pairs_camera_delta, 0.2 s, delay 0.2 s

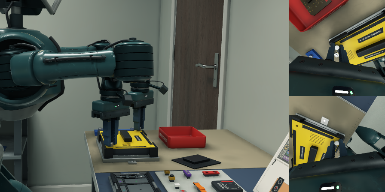R -99 131 1261, -3 99 14, -67 8 -74, 14. L -19 103 1478, -3 99 15, -53 11 -84, 14. Base. Camera 371, 3 -99 -14

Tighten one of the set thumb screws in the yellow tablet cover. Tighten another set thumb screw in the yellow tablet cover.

R: position x=+0 y=+0 z=-1 rotation rx=-2.2 ry=+54.6 rz=+7.5 grip=-6 | L: position x=+0 y=+0 z=+1 rotation rx=-1.1 ry=+55.1 rz=+8.1 grip=-6
